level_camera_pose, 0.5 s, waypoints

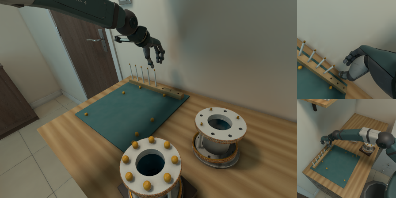R -1 256 655, 9 99 9, 65 -13 75, 31, tips 15 24 124, 21 70 125, 4 70 126. Base. Camera 425, -7 57 82, 99 13 0
R500564414509599509565487575031t500500500i500500500m500500500 B500500500

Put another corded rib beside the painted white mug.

R497569419509599510565487575031 B501500500
